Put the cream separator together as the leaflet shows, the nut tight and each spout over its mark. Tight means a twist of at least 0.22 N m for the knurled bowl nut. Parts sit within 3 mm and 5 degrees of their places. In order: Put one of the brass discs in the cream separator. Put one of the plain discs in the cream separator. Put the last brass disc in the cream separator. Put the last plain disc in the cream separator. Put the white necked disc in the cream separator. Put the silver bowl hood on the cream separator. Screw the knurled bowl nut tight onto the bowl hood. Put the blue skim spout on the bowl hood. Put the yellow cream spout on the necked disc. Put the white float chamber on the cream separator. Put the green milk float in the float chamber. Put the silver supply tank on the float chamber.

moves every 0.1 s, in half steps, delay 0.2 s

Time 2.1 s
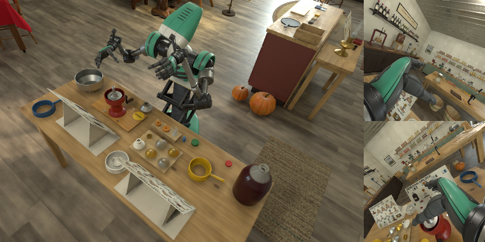C548 R406706550541531414411495455096t515488623i521606624m504606625r487607622l472604602e417760656 L483656472415521451462540583096t515512623i521394624m504394625r487393622l472396602e555731502

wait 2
Ri501500500r500489501l500498501
Ri502500500m501500500r500458494l502476507
Ri502500500m502500500r502437467l506446496
Rm502500500r503450448l507439468
Rl505462455
Rl501489465
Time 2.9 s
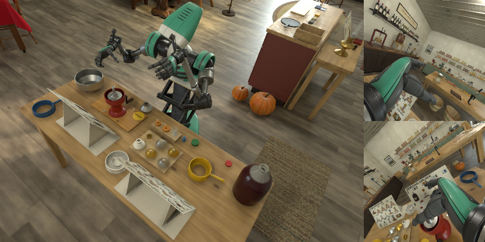C548 R406706550541531414411495455096t515488623i523605624m505606625r488562613l474576609e417760656 L483656472415521451462540583096t515512623i521394624m504394625r487393622l472396602e555731502

Rl500500486
Rr500501495l501500495
R501494502l501501497e499490506 L501492502e489502505
R502480503l500501497e498470518 L503478505e470500513
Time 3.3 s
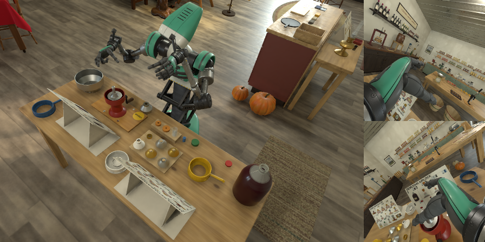C548 R406706550541531414411495455096t515488623i523606624m506606625r490540571l478538563e417760656 L483656472415521451462540583096t515512623i521394624m504394625r487393622l472396602e555731502

R502462503498500501500r500500499l500501499e498446528 L505462507498500501500e460490523
R501448504e496430529 L503450508e459478529
R502440503e494422526 L502442503e457466530
R501448502e498430521 L500448500e466466529
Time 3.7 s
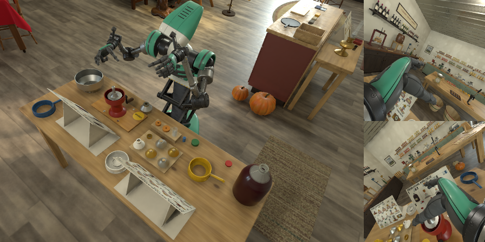C548 R406702550541531414411495455096t515488623i523606624m506606625r490541566l479539560e416755658 L483652472415520452462540583096t515512623i521394624m504394625r487393622l472396602e550730504

R500454500e501438519 L499454498e475466527
R499460498e504442517 L499460498e481468525
R499456498e501440516 L500456500e481466525
R500460500e503442515 L499460498e483468524
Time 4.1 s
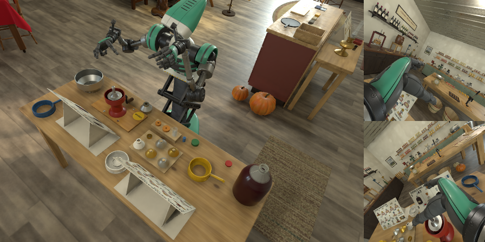C548 R406691551541531414411494455096t515488623i523606624m506606625r490540566l479539560e416740663 L484641473415520451462540583096t515512623i521394624m504394625r487393622l472396602e543723510

R500460500e503444515 L499462498e481468525
R499462498e501442516 L499462498e478468528
R499462498e501440516 L498464497e475468530
R499470498e504446517 L498472497502500499500e474474533
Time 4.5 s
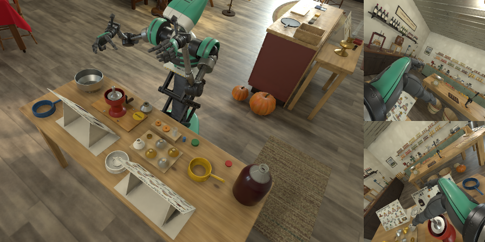C548 R406683551542531414411494455096t515488623i523606624m506606625r490540566l479539560e416728666 L483632473415520451462541583096t515512623i521394624m504394625r487393622l472396602e540716515

R499484498e505462514 L498486497e474488533
R499496498502500499500 L498498497e479500522
hold
R499500498 L499500498
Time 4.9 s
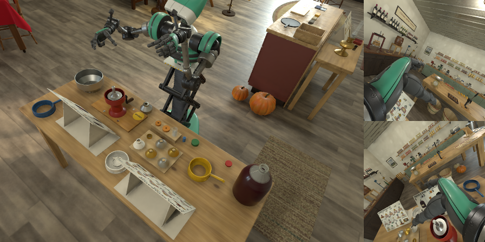C548 R406677550541531414411494455096t515488623i523606624m506606625r490540566l479539560e417717669 L483626472415520452462540583096t515512623i521394624m504394625r487393622l472396602e535710522

hold
hold
hold
R506496501499500498500
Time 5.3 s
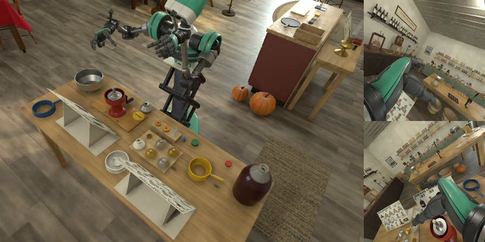C548 R406677550542531415411495455096t515488623i523606624m506606625r490540566l479539560e417717670 L483627472415521452462540583096t515512623i521394624m504394625r487393622l472396602e533711523

R509496499498496494500
R514496495498494490500e498496501
R518494495497492485500e497492502
R525490494496490481500e497492502
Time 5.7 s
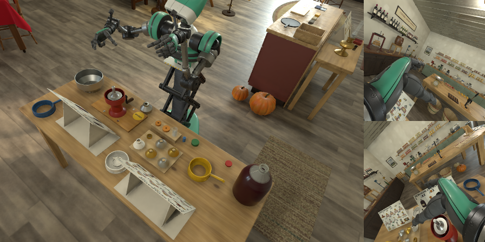C548 R407677550543530415411496454096t515488623i523606624m506606625r490540566l479539560e417717669 L483627472415521451462540583096t515512623i521394624m504394625r487393622l472396602e533711523

R530488494494486477500e497494500
R533484494493484473500e496492498
R535482495494484467500e494492499
R541478496494482460500e494490499
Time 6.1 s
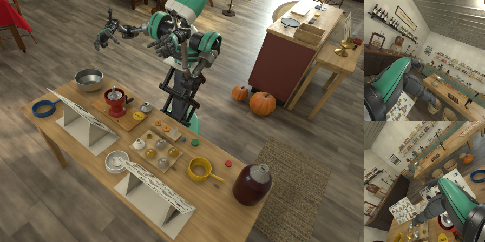C548 R412675549552521417415506448096t515488623i523606624m506606625r490540566l479539560e416715670 L483627472415520451462540583096t515512623i521394624m504394625r487393622l472396602e533711523

R542476497493480456500e496488501
R542472497494480453500e494488499
R540468499496478449500e493486500
R538464502497478443500e493486497
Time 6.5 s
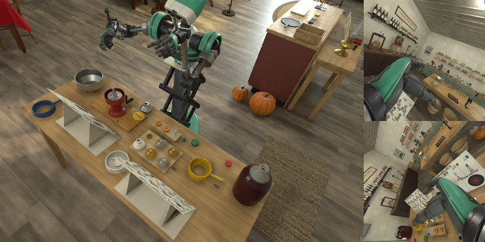C548 R420670548565502424426525437096t515488623i523606624m506606625r490540566l479539560e415713670 L483627472415521451462540583096t515512623i521394624m504394625r487393622l472396602e533711523

R532460504498478438500e494486499
R528458505499478432500e494486499
R521454505501478428500e494484499
R512454504504478426500e493484497
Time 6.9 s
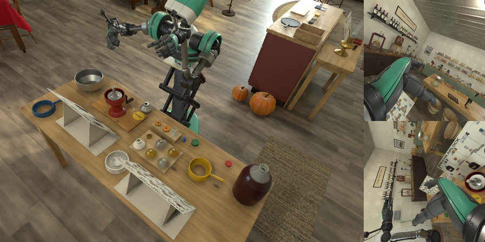C548 R428662549571472435451548427096t515488623i523606624m506606625r490540566l479539560e414710670 L483627472415521451462540583096t515512623i521394624m504394625r487393622l472396602e533711523

R505454504507478422500e494482502
R497454502509478418500e493482500
R486456500511478414500e494480502
R476460497511480412500e496482501
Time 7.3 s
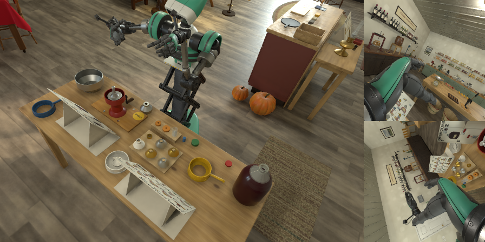C548 R431652550556439444493565424096t515488623i523606624m506606625r490540566l479539560e412707670 L483627472415521451462540583096t515512623i521394624m504394625r487393622l472396602e533711523

R467468494515480409500e496480505
R460476491518480407500e496480501
R452484487521482405500e496480501
R445492485522484402500e497480502
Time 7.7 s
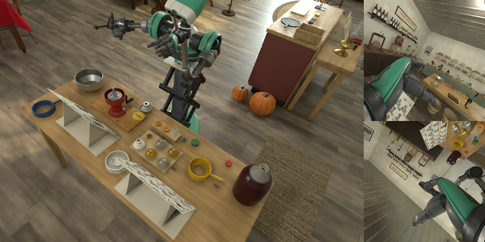C548 R424643549519420443544559432096t515488623i523606624m506606625r490540566l479539560e411702670 L483626472415520451462540583096t515512623i521394624m504394625r487393622l472396602e533711523

R444504483522484402500e497478507
R444516483523484401500e499478508
R446526482525484400500e499480506
R447536483527486398500e500480507
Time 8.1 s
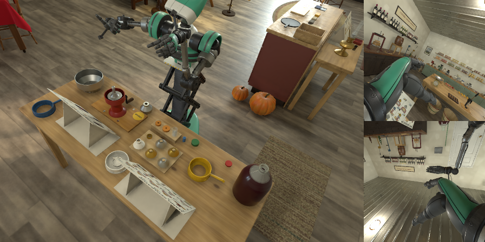C548 R412642546473432431581523446096t515488623i523606624m506606625r490540566l479539560e411698671 L483627472415521451462540583096t515512623i521394624m504394625r487393622l472396602e533711523

R452544484527488398500e500480507
R459552487527488398500
R469556490526490401500
R474558494526490401500
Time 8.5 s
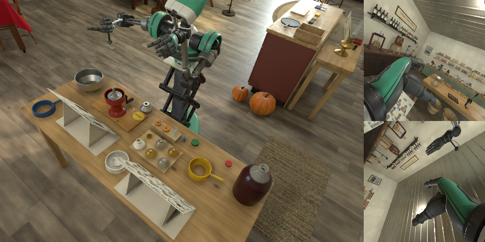C548 R400651542447477418584469454096t515488623i523606624m506606625r490540566l479539560e411693672 L483627472415521451462540583096t515512623i521394624m504394625r487393622l472396602e533711523

R483560497526490401500e502478510
R490558502526492401500e502480506
R501560504529494402500e502488506
R509558509534494403500e500488503
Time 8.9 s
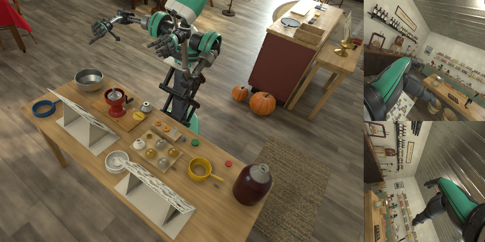C548 R394665540455528415549429450096t515488623i523606624m506606625r490540566l479539560e411688674 L483627472415520451462540583096t515512623i521394624m504394625r487393622l472396602e533711523

R522562514541494408500
R533558516545492425500
R536550516546492451500
R534540518543490475500e490516475
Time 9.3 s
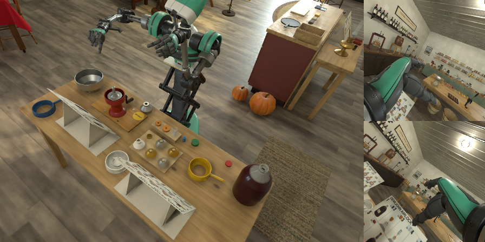C548 R398679542493566426499425433096t515488623i523606624m506606625r490540566l479539560e411686675 L483627472415521451462540583096t515512623i521394624m504394625r487393622l472396602e533711523

R527534518541492489500e490512475
R523526518539492500500e488512469
R515522519536494506500
R510518518533496509500
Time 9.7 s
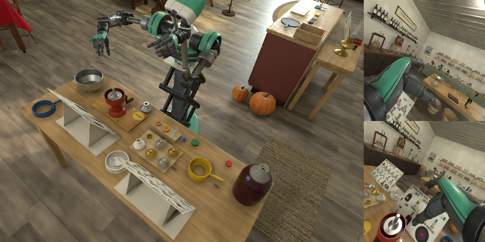C548 R406689547515585449488451414096t515488623i523606624m506606625r490540566l479539560e409689671 L483627472415521451462540583096t515512623i521394624m504394625r487393622l472396602e533711523

R507514517531496510500
R505510518529498509500
R503508518527500510500
R500504517524500510500
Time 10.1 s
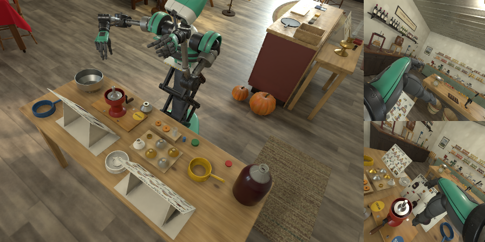C548 R408694551512595471493472404096t515488623i523606624m506606625r490540566l479539560e407692664 L483627472415521451462540583096t515512623i521394624m504394625r487393622l472396602e533711523

R500500517521500510500
R499500516519502509500
R499500513516502509500
R501498512513502505500
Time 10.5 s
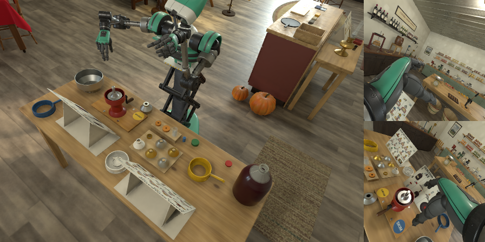C548 R408695555506599488494489401096t515488623i523606624m506606625r490540566l479539560e406692658 L483627472415521451462540583096t515512623i521394624m504394625r487393622l472396602e533711523

R500498510511500505500
R500498507508500504500
hold
R501498502
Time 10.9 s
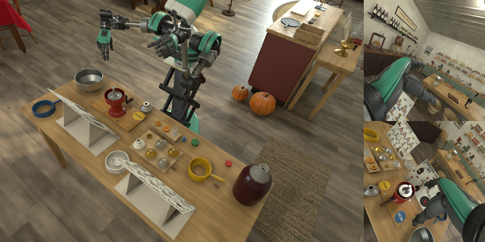C548 R408695558501600498493498400096t515488623i523606624m506606625r490540566l479539560e405692655 L483627472415521451462540583096t515512623i521394624m504394625r487393622l472396602e533711523

hold
hold
R500500500i500498501 L503502500
R500510500t500506501i500492501m500494500 L514522500504496499500e528510491
R500522500t500510501m500489500 L529546497509492499500e555522484
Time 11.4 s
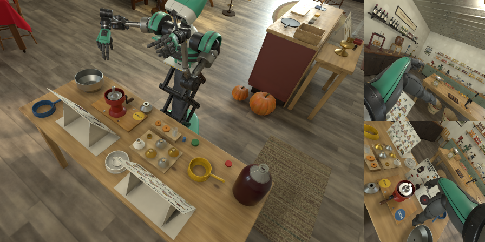C548 R407695559500600500493500400096t515488623i523606624m506606625r490540566l479539560e405691654 L483627472415521451462540583096t515512623i521394624m504394625r487393622l472396602e533711523

R501526502503500500500t500508501m500495500e504508509 L543570495515488497500e556540493
R501522502t500505500i501497500m500495500e502510506 L553586495518486497500e543552509
R500514500t500506501i500496500r500500499l500500499 L557596494520484498500e535560519
Rt500501500i500498500m500498500r500499500 L557598494520484498500e536562524
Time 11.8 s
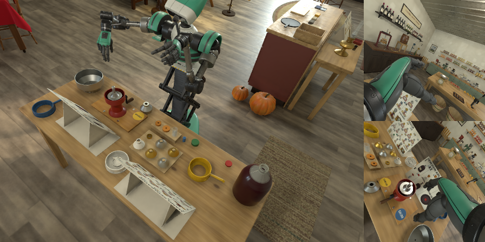C548 R407699559500600501493501400086t515497624i523597625m506598625r490540566l479539560e405692656 L489637471418525448457535583096t515512623i521394624m504394625r487393622l472396602e541715521

Rm500499500 L559598493521484495500e538558527
Ri500501500 L560598495521484495500e539556531
Rl500500501 L561598494521484495500e541554535
Rr500501500 L559600493522484497500e542554539
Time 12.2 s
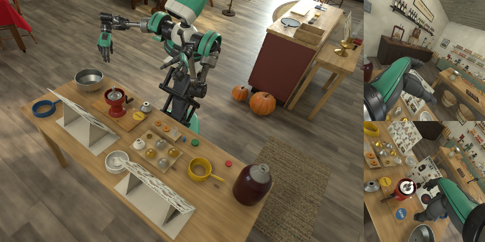C548 R407700559500600501493501400082t515499624i523595625m506596625r490540566l479539559e405693656 L503660469426535443447522582096t515512623i521394624m504394625r487393622l472396602e551731527

L557598494520484498500
L557598494519482496500
L559598493521484495500
L559598493521484495500
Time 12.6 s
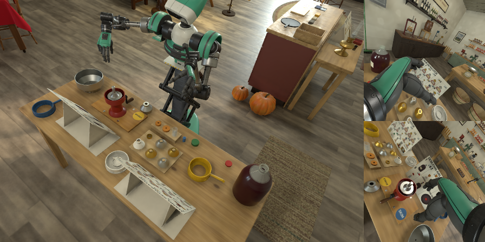C548 R407700559500600501493501400082t515499624i523595625m506596625r490540566l479539560e405693656 L514679468432544441440513579096t515512623i521394624m504394625r487393622l472396602e557739534

L559596493519484496500e540534550
L554592494519484496500e538530547
L545574495516486499500e529522538
L532554497513490498500
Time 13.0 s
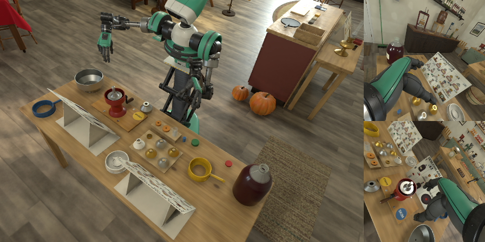C548 R407700559500600501493501400082t515499624i523595625m506596625r490540566l479539560e405693656 L526699466440554440431504573096t515512623i521394624m504394625r487393622l472396602e565748545

L516530499
hold
hold
L500498500
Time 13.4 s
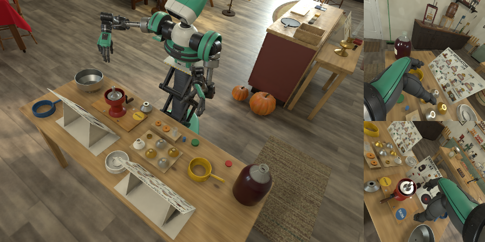C548 R407700559500600501493501400082t515499624i523595625m506596625r490540566l479539560e405693656 L531709466444559441427500569096t515512623i521394624m504394625r487393622l472396602e570751551

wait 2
B501502501
B503507502
B505515505
B508524508
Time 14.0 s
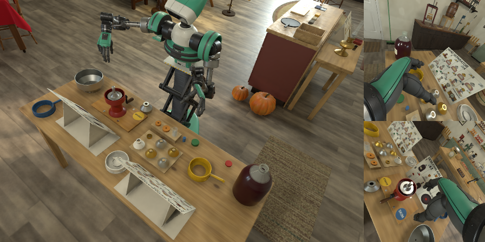C548 R407700559500600501493501400082t515499624i523595625m506596625r490540566l479539560e405693656 L532709466444559441427500569096t515512623i521394624m504394625r487393622l472396602e570751551

B511533510
B514541512
B516548515
B518554518
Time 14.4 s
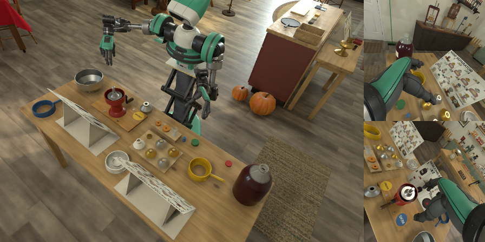C548 R414700549500600500495500400082t515499624i523595625m506596625r490540566l479539560e410693646 L540709459446559440426500567096t515512623i521394624m504394625r487393622l472396602e577751544

B520559519
B522564520
B523567521
B523570522
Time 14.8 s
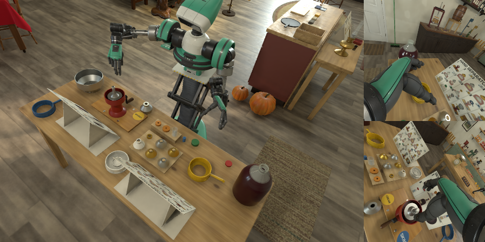C548 R431700526500600501500501400082t515499624i523595625m506596625r490540566l479539560e423693622 L562709441449559438423500564096t515512623i521394624m504394625r487393622l472396602e595751529

B523571523
B523572523
B523570522
B523568521
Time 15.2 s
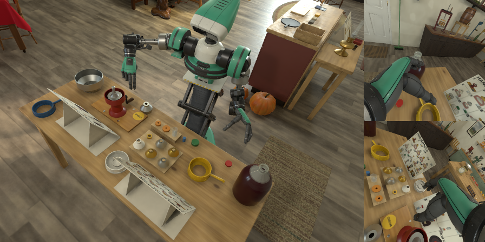C548 R456700497500600501506501400082t515499624i523595625m506596625r490540566l479539560e442693593 L591709420452559435419500559096t515512623i521394624m504394625r487393622l472396602e619751510

B522565521
B521561520
B519556518
B517550516
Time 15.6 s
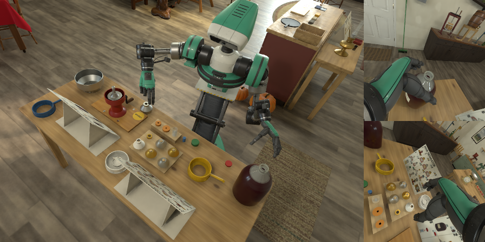C548 R482700469500600501512501401082t515499624i523595625m506596625r490540566l479539560e462693565 L622709402456559432416500554096t515512623i521394624m504394625r487393622l472396602e643751493

B514543513
B512535511
B509527509
B507518506
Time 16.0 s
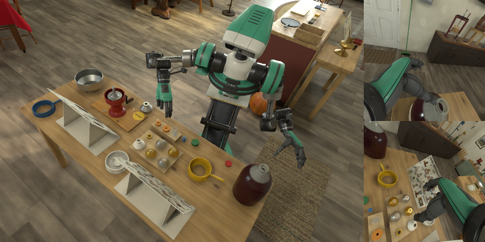C548 R503700450500600501517501401082t515499624i523595625m506596625r490540566l479539560e478693544 L646709389460559430413500550096t515512623i521394624m504394625r487393622l472396602e663751481

B504509503
hold
hold
hold
